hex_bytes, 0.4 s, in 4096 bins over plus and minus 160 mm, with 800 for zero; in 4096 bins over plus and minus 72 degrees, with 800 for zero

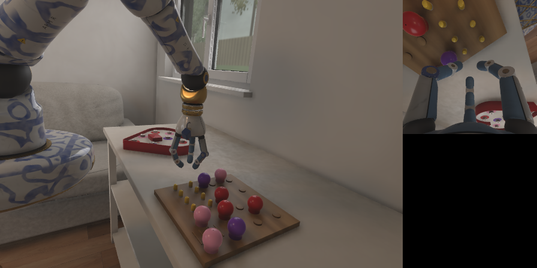R -16 267 618, 0 100 1, -81 0 58, 32, tips 0 -24 146, 20 12 147, -21 12 146. Camera 352, 2 27 96, 100 -8 0

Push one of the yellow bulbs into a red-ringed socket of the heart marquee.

8797188428067FF7DAC5E800800800800800800800800800
